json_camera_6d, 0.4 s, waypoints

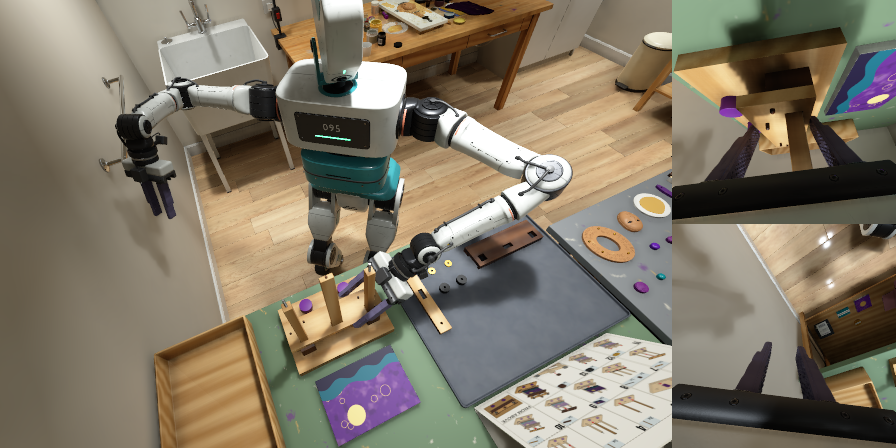R -517 -35 949, -2 82 57, 96 18 -23, 40. L 41 227 850, -67 65 36, 40 72 -56, 82. Base. Camera 906, -8 -58 -81
{"right": {"position": [-0.517, -0.035, 0.949], "rotation": [0.294, -0.544, 0.786, 0.956, 0.184, -0.230], "gripper": 0.040}, "left": {"position": [0.041, 0.227, 0.850], "rotation": [0.627, 0.235, 0.743, 0.397, 0.724, -0.564], "gripper": 0.082}, "base": [0.000, 0.000, 0.000]}

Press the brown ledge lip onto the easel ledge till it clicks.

{"right": {"position": [-0.517, -0.035, 0.949], "rotation": [0.295, -0.541, 0.788, 0.955, 0.185, -0.231], "gripper": 0.040}, "left": {"position": [0.045, 0.224, 0.850], "rotation": [0.625, 0.229, 0.747, 0.405, 0.722, -0.560], "gripper": 0.091}, "base": [0.000, 0.000, 0.000]}
